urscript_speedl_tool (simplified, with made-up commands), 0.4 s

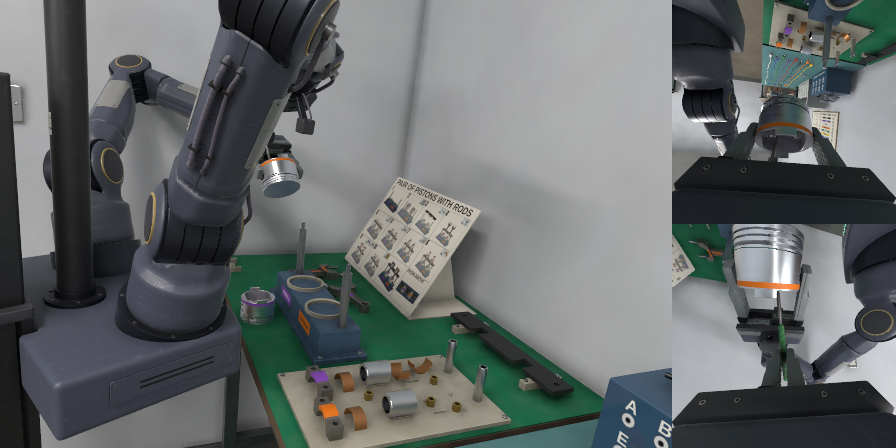R -136 63 961, -44 55 71, -80 11 -59, 7. L -95 154 935, 49 31 -81, 86 0 51, 72. Base. Camera 484, 3 25 97, 100 -10 0

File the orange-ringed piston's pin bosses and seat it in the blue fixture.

right: speedl(in_tool([-0.002, 0.002, -0.010, 0.00, 0.00, 0.00]), a=5)
right: rq_move(255)
left: speedl(in_tool([0.000, 0.000, 0.000, 0.00, 0.00, 0.00]), a=5)
left: rq_move(110)
set_base([0.000, 0.000, 0.000])
